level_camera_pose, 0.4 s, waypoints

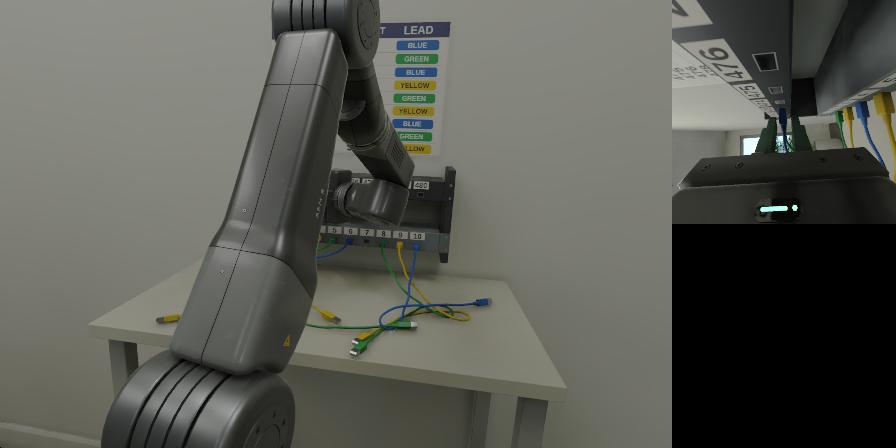R -65 132 920, -72 0 70, 0 100 0, 20. Base. Camera 1144, 1 22 98, 100 -3 0
R484533480428500570500600500020 B500500500

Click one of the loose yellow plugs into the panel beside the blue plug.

R486531456420530552535594500020
